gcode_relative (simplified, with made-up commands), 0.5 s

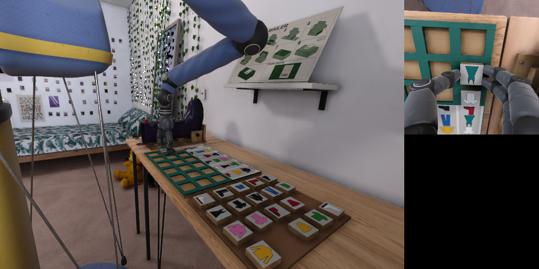R 483 92 778, 0 0 -100, 19 98 0, 45, tips 0 -34 176, 15 33 178, -15 33 178. Camera -17 -719 1083, 66 71 -23, 74 -68 4

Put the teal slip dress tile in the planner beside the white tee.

G91 G1 X0.1 Y0.0 Z1.7 A0.0 B0.0 C0.0 S50.1
M100 (thumb) 0.0 -8.3 1.6
M100 (index) 0.0 6.7 1.0
M100 (middle) 0.0 7.1 1.0
